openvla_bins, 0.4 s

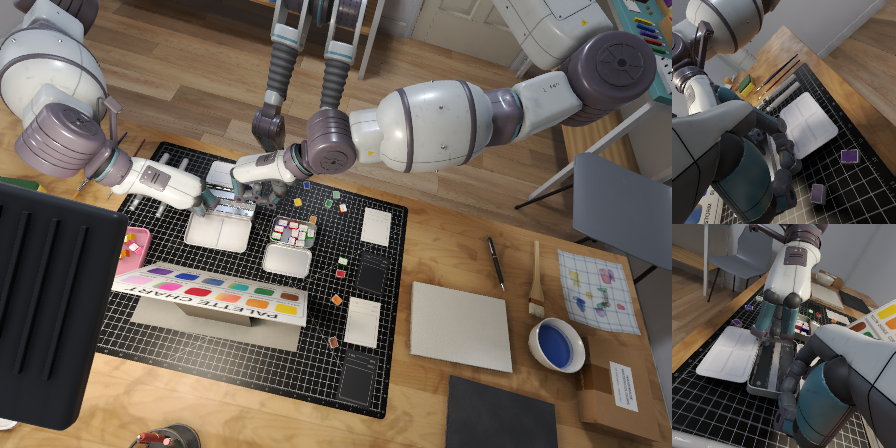R -294 -39 693, -4 31 95, 95 29 -5, 0, tips 24 50 133, 28 66 136, 9 56 78. L -177 -43 715, -26 61 75, 96 21 17, 0, tips 27 -48 133, 36 -65 136, 9 -56 79. Base. Camera 654, 17 -46 -87

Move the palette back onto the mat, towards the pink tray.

127 129 132 128 128 127 0 128 128 128 128 128 128 128 128 128 126 130 129 129 127 127 0 128 128 128 128 128 128 128 128 128 128 128 128
